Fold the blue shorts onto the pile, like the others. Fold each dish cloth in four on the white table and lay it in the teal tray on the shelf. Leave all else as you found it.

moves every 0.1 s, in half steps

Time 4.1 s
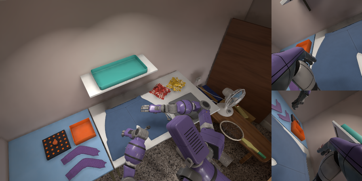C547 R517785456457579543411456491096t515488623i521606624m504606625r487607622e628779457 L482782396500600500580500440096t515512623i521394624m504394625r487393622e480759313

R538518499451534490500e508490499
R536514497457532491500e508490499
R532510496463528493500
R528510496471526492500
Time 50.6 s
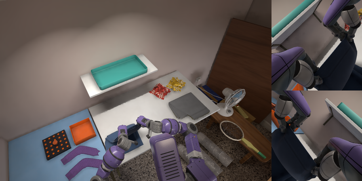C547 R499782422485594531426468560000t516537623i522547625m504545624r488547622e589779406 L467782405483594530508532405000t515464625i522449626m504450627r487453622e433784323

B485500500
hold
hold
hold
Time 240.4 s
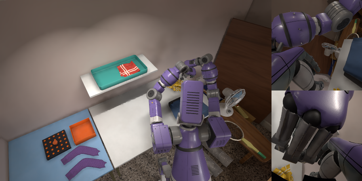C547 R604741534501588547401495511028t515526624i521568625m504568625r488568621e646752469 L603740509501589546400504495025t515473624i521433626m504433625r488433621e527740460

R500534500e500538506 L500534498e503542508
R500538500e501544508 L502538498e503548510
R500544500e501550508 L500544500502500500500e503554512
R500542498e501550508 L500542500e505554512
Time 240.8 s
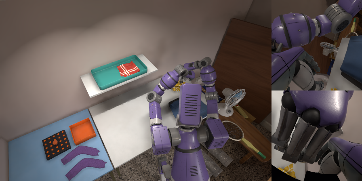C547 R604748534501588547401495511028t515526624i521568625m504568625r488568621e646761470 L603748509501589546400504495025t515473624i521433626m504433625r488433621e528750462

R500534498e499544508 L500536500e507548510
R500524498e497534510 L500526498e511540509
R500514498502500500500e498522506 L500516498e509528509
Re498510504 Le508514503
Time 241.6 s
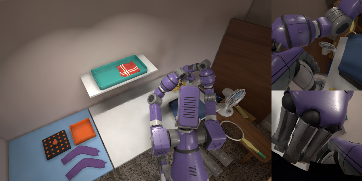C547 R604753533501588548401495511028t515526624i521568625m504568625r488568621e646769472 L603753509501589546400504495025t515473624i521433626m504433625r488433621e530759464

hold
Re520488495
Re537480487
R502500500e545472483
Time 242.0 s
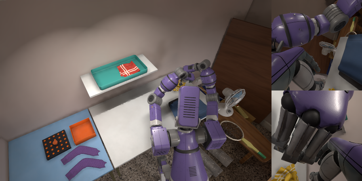C547 R604753533501588548401495511027t515526624i521568625m504568625r488568621e649767471 L603753509501589546400504495025t515473624i521433626m504433625r488433621e530759464

Re543472481
Re539466481
Re538466477
Re532462478 Le500502500
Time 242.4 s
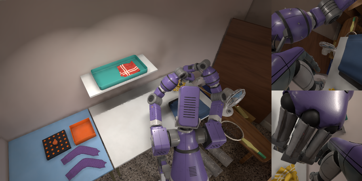C547 R604753533501588548401495511027t515526624i521568625m504568625r488568621e658760467 L603753509501589546400504495025t515473624i521433626m504433625r488433621e530759464

Re527462480
Re526462476
Re522460476
Re517462479
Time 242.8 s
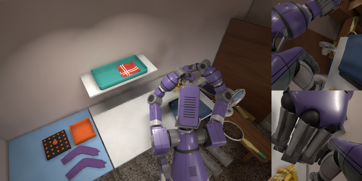C547 R604753533501588548401495511027t515526624i521568625m504568625r488568621e663752462 L603753509501589546400504495025t515473624i521433626m504433625r488433621e530759464

Re513462479
Re510460477
Re508460477
hold
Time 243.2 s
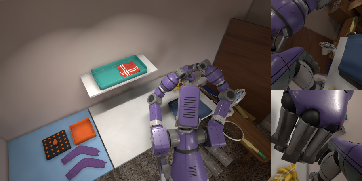C547 R604753533501588548401495511027t515526624i521568625m504568625r488568621e665744457 L603753509501589546400504495025t515473624i521433626m504433625r488433621e530759464

Re501486492
hold
R500500500
hold
Rt500497500i500503500m500503500r500503500 L500500500500498500500t500502500i500498500m500498500r500498500
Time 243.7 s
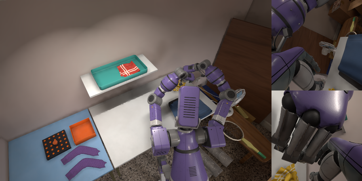C547 R604753533501588548401495511027t515526624i521568625m504568625r488568621e665742456 L603753509501589546400504495025t515473624i521433626m504433625r488433621e530759464

R506512496496508502500t500491500i500508500m500508500r500509500 L498510498498488498500t500508500i500493500m500492500r500492500
R513522491492516505500t500486500i500514500m500513500r500513500e520520497 L494520494496474494500t500513501i500487500m500487500r500488500
R519526491490518505500t500486500i500513500m500513500r500513500e522530498 L491526493493468490500t500515500i500485500m500485500r500484500
R519526491490520505500e522526496 L491528493491466491500t500511500m500489500r500489500
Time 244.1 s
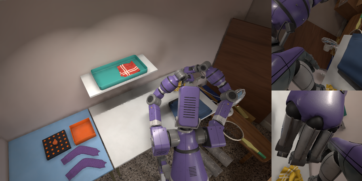C547 R606757532503590543402493520052t515514624i521581625m504580625r488581622e669745456 L602757508497590544402507480049t515485625i521421626m504421626r487421621e528762464

R519526489490520505500e522518492 L492528495491466493500
R517526489490520505500 L491528493491466493500
R519526489490520507500r500501500 L491526493491468493500
R519528491490520507500 L489526493491468491500e484506499
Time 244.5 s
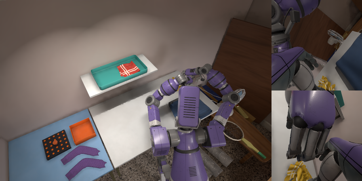C547 R610762529505593537407492535060t515509624i521584625m504584625r488585622e673749454 L600762506493593537411511457060t515491624i521416626m504416626r487415621e525765464

R519528491490520505500 L491528493491466491500e478496498
R517526491490520505500 L491526493491466493500
R517528489490520505500 L490528495491466493500
R521528488490520505500 L491528493491466493500e490502499
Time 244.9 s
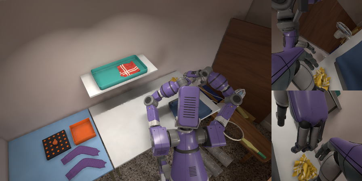C547 R614767527506595530412491547060t515509624i521584625m504584625r488585622e677750451 L598767505491595530423512437060t515491624i521416626m504416626r487415621e523766464

R519528489490520505500 L491528493491466493500e484488497
R519526491490520505500 L491524493493468492500e486482497
R517526491490520505500 L489526493491468493500e488484497
R519526491490520507500 L489526493491468493500e492480497
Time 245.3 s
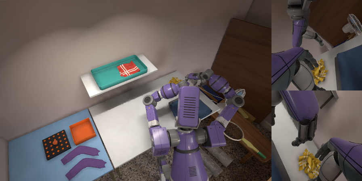C547 R618773525507597523420492560060t515509624i521584625m504584625r488585622e681752448 L596773503490597523441513420060t515491624i521416626m504416626r487415621e520763464

R519528489490520507500 L489528493491466493500e492482497
R519528489490520505500 L491526493493466492500e496480496
R519528489490520505500 L489526493491466491500e496480496
R519526489490520505500 L490526495491466491500e500488498
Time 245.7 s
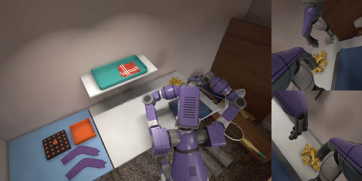C547 R622779522506599515431493572060t515509624i521584625m504584625r488585622e684754445 L594779501491599515463510408060t515491624i521416626m504416626r487415621e518759463

R519528491490520505500 L489528493491466493500e500490498
R519526491490520505500 L491526493493468492500e498484496
R521528490490520505500 L489528493491468493500e500480496
R519526489490520505500 L489528493491466493500e502480498
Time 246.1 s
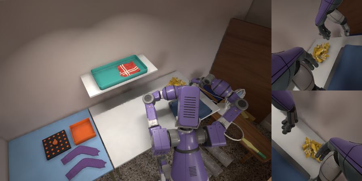C547 R626785520504600507442496581060t515509624i521584625m504584625r488585622e687756443 L592785499495600507487507401060t515491624i521416626m504416626r487415621e518756462

R519528489490520505500 L490526495491466493500e502482496
R519526491490518505500 L489524493493468492500e500484496
R512518493494512504500 L494516494496480494500e498486496
R506508498 L498508498
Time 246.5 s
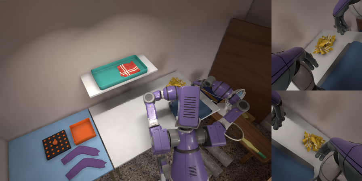C547 R630790517500600500454500589060t515509624i521584625m504584625r488585622e689758440 L590790497499600501510501401060t515491624i521416626m504416626r487415621e518753461

hold
hold
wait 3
R502498500 L502500500
hold
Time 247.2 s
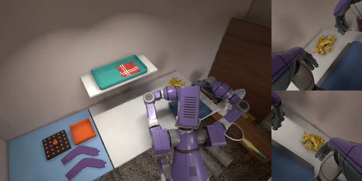C547 R630791517500600500455500589060t515509624i521584625m504584625r488585622e689758440 L590791497500600501511501401060t515491624i521416626m504416626r487415621e519753461

hold
hold
R495522512496500498500 L497522510496494498500
R492544523492500497500 L496542522490490499500
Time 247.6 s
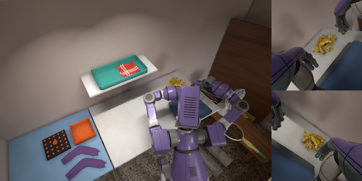C547 R630792518500600499455501589060t515509624i521584625m504584625r488585622e688758441 L590792498500600500513500401060t515491624i521416626m504416626r487415621e519753462

R490556527490500495500 L496556526488488499500
R493554521490500495500 L497554520490490499500
R497554512492500495500 L499554512492492499500
R496554506494500496500 L499554508494492498500
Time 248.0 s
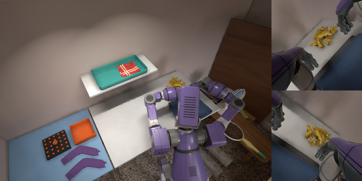C547 R629805522504600491455510589060t515509624i521584625m504584625r488585622e684760447 L590805502502600491521491403060t515491624i521416626m504416626r487415621e520760463

R498556504 L498556504
R500552500 L500552502e496522502
R500534498e504506498 L500534500
L500512500500500500500
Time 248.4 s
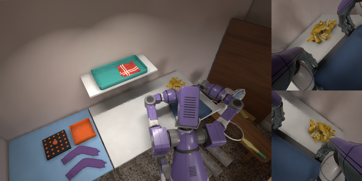C547 R628813522505599490455511589060t515509624i521584625m504584625r488585622e684763447 L590813503502600491522490403060t515491624i521416626m504416626r487415621e520765464

hold
R500500500
Rt500504500i500496500m500497500r500497500 Lt500496500i500501500m500503500r500503500
Rt500506500i500494500m500495500r500495500 L500500498t500494500i500504500m500505500r500505500
Rm500495500r500495500 Lt500494500m500505500r500505500
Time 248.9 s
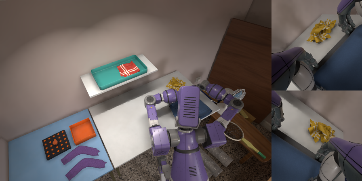C547 R628813522505599490455511589052t515513624i521580625m504581625r488582622e684763447 L590813502502600490522490403053t515487624i521418626m504419626r487419621e520765464

Rt500505500i500495500m500495500r500495500 Lt500495500i500504500m500505500r500505500
Rt500504500i500496500m500495500r500495500 Lt500496500i500505500m500505500r500505500
Rt500504500i500495500m500495500r500495500 Lt500496500i500506500m500505500r500505500
Rt500504500m500495500r500495500 Lt500496500i500506500m500506500r500505500
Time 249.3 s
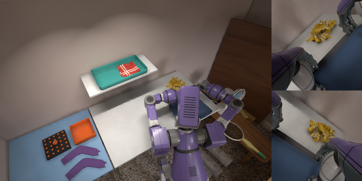C547 R628813522505599490455511589042t515518624i521574625m504575625r488576622e684763447 L590813502502600490522490403042t515482624i521424626m504425626r488424622e520765464

Rt500504500i500496500m500495500r500495500 Lt500496500i500507500m500506500r500505500
Rt500504500i500496500m500495500r500495500 Lt500496500i500507500m500506500r500505500
Rt500504500m500495500r500495500 Lt500496500i500507500m500506500r500505500
Rt500504500i500496500m500495500r500495500 Lt500496500i500507500m500506500r500505500
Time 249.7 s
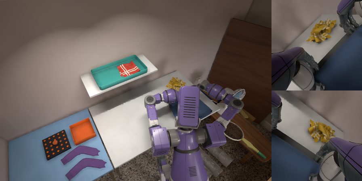C547 R628813522505599490455511589032t515522624i521570625m504569625r488570622e684763447 L590813502502600490522490403030t515477625i521432626m504432626r488431621e520765464

Rt500504500i500497500m500495500r500495500 Lt500495500i500507500m500506500r500505500
Rt500504500i500496500m500495500r500495500 Lt500495500i500507500m500506500r500505500
Rt500504500i500497500m500495500r500495500 Lt500495500i500508500m500506500r500505500
Rt500504500i500496500m500495500r500495500 Lt500495500i500508500m500506500r500505500
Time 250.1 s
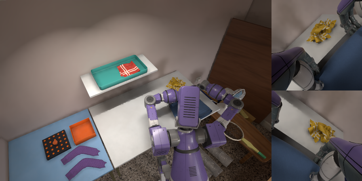C547 R628813522505599490455511589023t515527624i521566625m504563625r488564622e684763447 L590813502502600490522490403017t515472625i521440626m504440626r488437622e520765464

Rt500504500i500496500m500495500r500495500 Lt500495500i500508499m500506500r500505500
Rt500504500m500495500r500495500 Lt500495500i500509499m500506500r500505500
Rt500505500i500496500m500494500r500495500 Lt500494499i500509498m500506499r500505500
Rt500505500m500494500r500495500 Lt499493499i500509498m500507499r500505500
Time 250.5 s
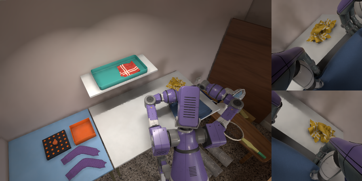C547 R628813522505599490455511589016t515529625i521562625m504558626r488559622e684763447 L590813502502600490522490403009t516469625i521446627m504445626r488442622e520765464

Rt500506499i500496500m500494499r500494500 Lt499492499m500507499r500505500
Rt500506499i500496500m500493499r500494500 Lt499497499i500503499m500507499r500505500
Rt500507499i500496500m500493499r500494500 Lt500490497i499508497m501504498r500507500
Rt500506500i500495500r500494500 Lt501474491i498516494m501508496r500506500
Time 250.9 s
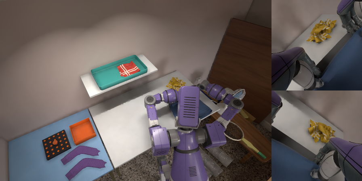C547 R628813522504599490455511589008t515532625i521558625m504553626r487551622e684763447 L590813502502600490522490403004t517469625i521450625m504449626r487450622e520765464

Rt500501500i500495500m500493499r500495499 Lt503461482i497522489m502511493
Ri500495500m500497499 Lt504458479i497524487m501512493
R502502500i500494500 Lr500501500
Ri500494499r500499500
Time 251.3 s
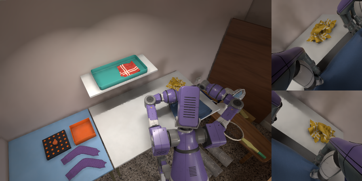C547 R628813522505599490455511589008t515530625i521553626m504551626r487548621e684763447 L590813502502600490522490403001t518465625i522448626m508450625r487453622e520765464

Ri500493498
Rt501520494i499491496m501493497
Rt503534487i498484493m501489495
Rt505544478i498478488m501486492
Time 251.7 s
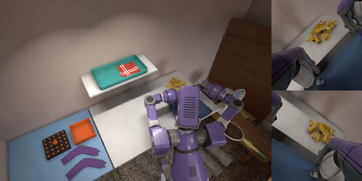C547 R628813522505599490455511589003t515532625i523551626m504550627r487548622e684763447 L590813502502600490522490403001t518465624i522448626m508450625r487453622e520765464

Rt505542479
R502500498i495478489 L500500498
Ri497477488
Rt505541479 L502500498
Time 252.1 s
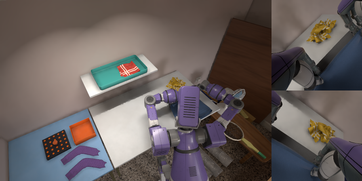C547 R629813522504599490455511589003t516533625i522551626m506550626r487547622e685763447 L590813502502600490522490403001t518465624i522448626m508450625r487453622e520765464

R502502498i497476488m499485492 L502502498
hold
Rt505542479 L500502498
L500500498
R502502498i497475487 L500500496
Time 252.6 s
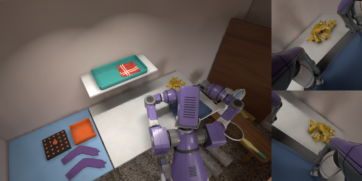C547 R629813522504599490455511589003t515533625i521551626m504551627r487548622e685763447 L590813502502600490522490403001t518465624i522448626m508450625r487453622e520765464

hold
R502500498
R502500498 L500502498
hold
